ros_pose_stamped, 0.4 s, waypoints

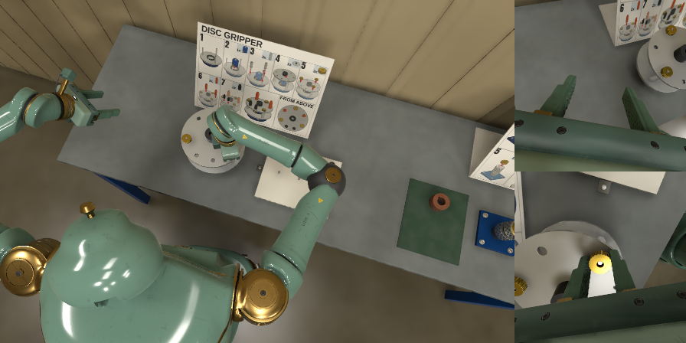R 451 -103 994, 0 -1 -100, -96 -29 1, 28. L 505 251 1109, 50 -40 -76, -63 -78 -1, 66. Base. Camera 106 -219 2007, 28 3 -96, 13 -99 1
right_pose: {position: {x: 0.4505, y: -0.1027, z: 0.9938}, orientation: {x: 0.802, y: -0.597, z: 0.000, w: 0.004}}
right_gripper: {position: 0.0283}
left_pose: {position: {x: 0.5053, y: 0.2508, z: 1.1089}, orientation: {x: 0.884, y: -0.315, z: 0.325, w: 0.113}}
left_gripper: {position: 0.0656}
base: {forward: 0.0000, left: 0.0000, turn_left: 0.000}

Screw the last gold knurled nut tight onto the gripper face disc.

right_pose: {position: {x: 0.4507, y: -0.1007, z: 0.9935}, orientation: {x: 0.487, y: -0.874, z: -0.001, w: 0.005}}
right_gripper: {position: 0.0197}
left_pose: {position: {x: 0.5055, y: 0.2514, z: 1.1087}, orientation: {x: 0.884, y: -0.315, z: 0.325, w: 0.113}}
base: {forward: 0.0001, left: 0.0001, turn_left: 0.000}
